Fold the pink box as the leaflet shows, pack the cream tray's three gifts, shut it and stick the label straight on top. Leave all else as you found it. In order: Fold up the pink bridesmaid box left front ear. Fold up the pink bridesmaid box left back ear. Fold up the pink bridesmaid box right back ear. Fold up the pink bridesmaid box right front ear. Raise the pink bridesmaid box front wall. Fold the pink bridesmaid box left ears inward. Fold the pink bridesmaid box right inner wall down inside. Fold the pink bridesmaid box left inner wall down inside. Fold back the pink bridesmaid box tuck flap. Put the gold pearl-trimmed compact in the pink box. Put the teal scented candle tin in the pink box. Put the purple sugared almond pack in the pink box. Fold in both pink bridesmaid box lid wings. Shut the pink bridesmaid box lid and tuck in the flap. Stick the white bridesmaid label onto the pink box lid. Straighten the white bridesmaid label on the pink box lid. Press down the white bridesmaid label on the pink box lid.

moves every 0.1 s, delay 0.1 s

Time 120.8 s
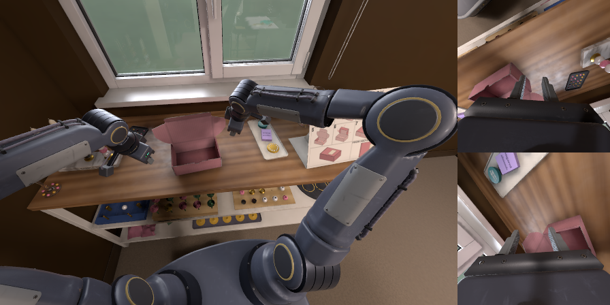C550 R507610382491587548474545414061e568537303 L427616345494594533408481535034e402539256 E486550

R509509497493517505500 L485496489492518504500
R509509498494517505503 L485496489492517503500
R508508498494517505500 L486495488491517503500
R509508498494516505500 L489496491493513503500
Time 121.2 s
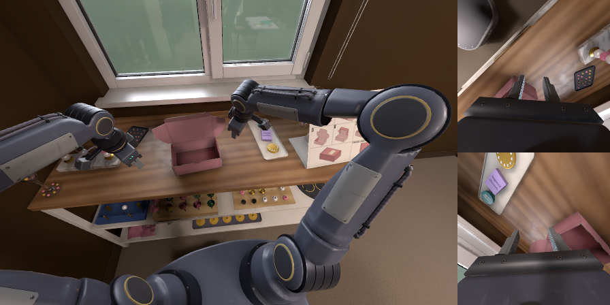C550 R510614381495591541450534420061e567538305 L420615341496597523421483559038e401540254 E486550

R508508497494516505500 L494498495497507502500
R509508497494517505504 L499499498499502501503
R509508498494517505500 L501500499500500500500
R510508499495516505500
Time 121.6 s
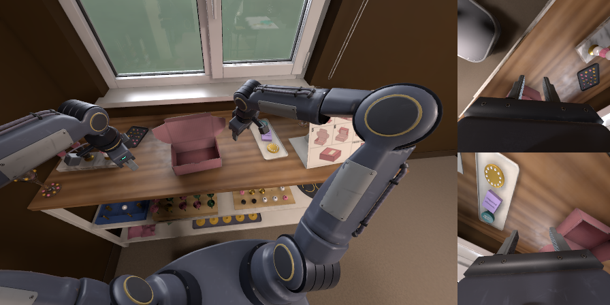C550 R514617380498594533430522432065e567539306 L417614338496598517430485570038e400541254 E486550

R510508498495516505500
R512508498495516505500e504505505
R512508499494515504503
R514508500494514504500
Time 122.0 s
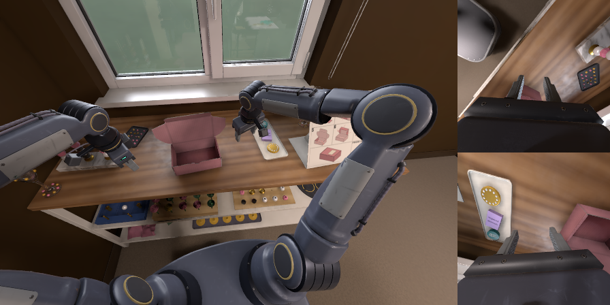C550 R519621380498597525413511452068e568540308 L417614338496598517430485570041e400541254 E486550

R515507500495513504500
R519507501496513504500
R522507503496512504500
R530507506497508503500
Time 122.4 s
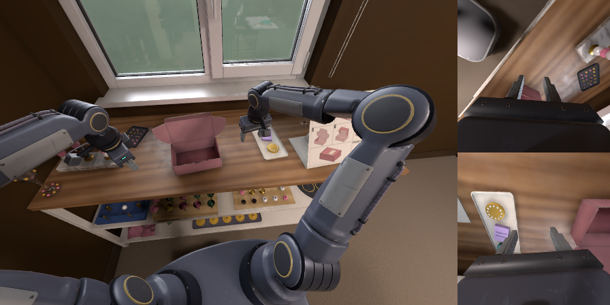C550 R524624380497598519406504467068e569541309 L417614338496598517430485570041e400541254 E486550

R541507509499504501500
R547507511500502500500
R549509512
R546515512
